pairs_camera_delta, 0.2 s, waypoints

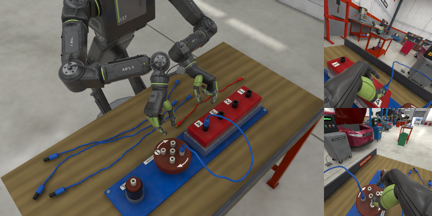R 23 66 982, 43 80 42, -62 60 -51, 19, tips 15 23 124, 15 70 125, 6 44 74, -10 41 66, -21 39 59. L 167 -28 1085, -1 99 -16, -100 -1 2, 16, tips 15 -25 124, 15 -69 126, 6 -43 71, -10 -41 63, -22 -39 56. Base. Camera 1004, 0 -66 -76

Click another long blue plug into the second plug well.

R: position x=-44 y=-18 z=-18 rotation rx=+1.1 ry=-9.7 rz=+1.9 grip=-1 thumb thumb_x=+0 thumb_y=+0 thumb_z=+0 index index_x=+0 index_y=+0 index_z=+0 middle middle_x=+0 middle_y=+0 middle_z=+0 ring ring_x=+0 ring_y=+0 ring_z=+0 little little_x=-1 little_y=+0 little_z=-1 | L: position x=-8 y=-42 z=+5 rotation rx=+7.9 ry=+2.2 rz=-0.2 grip=-1 thumb thumb_x=+0 thumb_y=+0 thumb_z=+0 index index_x=+0 index_y=+1 index_z=+0 middle middle_x=+0 middle_y=+0 middle_z=+2 ring ring_x=+0 ring_y=+0 ring_z=+1 little little_x=+1 little_y=+0 little_z=+2 | base forward=+0 left=+0 turn_left=+0.0
